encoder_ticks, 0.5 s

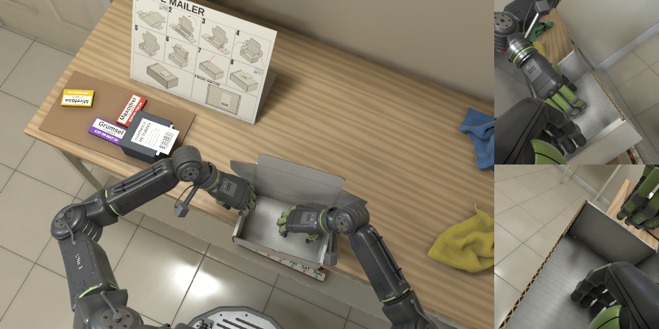R joints 49 26 -58 89 81 -75 -43, 431 -27 819, -8 -2 -100, -5 100 -2, 50, tips 15 14 124, 21 79 125, 4 79 125, -13 79 122, -27 82 109. L joints 46 48 -46 107 91 -75 -42, 420 147 898, 1 -4 -100, -6 100 -4, 22, tips 15 -28 125, 21 -66 126, 4 -66 125, -13 -65 121, -28 -68 109. Torso joints 409. Base. Camera 117 -10 2058, 34 14 -93, 37 -93 0
2605,2341,1385,3063,2970,1199,1560,50,15,14,124,21,79,125,4,79,125,-13,79,122,-27,82,109,2573,2595,1523,3266,3080,1193,1566,22,15,-28,125,21,-66,126,4,-66,125,-13,-65,121,-28,-68,109,409,0,0,2048

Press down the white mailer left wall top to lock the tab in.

2605,2337,1377,3050,2964,1192,1560,49,15,14,124,21,80,125,3,78,127,-13,80,122,-27,82,109,2540,2594,1515,3245,3066,1219,1530,22,15,-29,124,21,-66,126,4,-66,125,-12,-65,121,-27,-68,109,409,0,0,2048
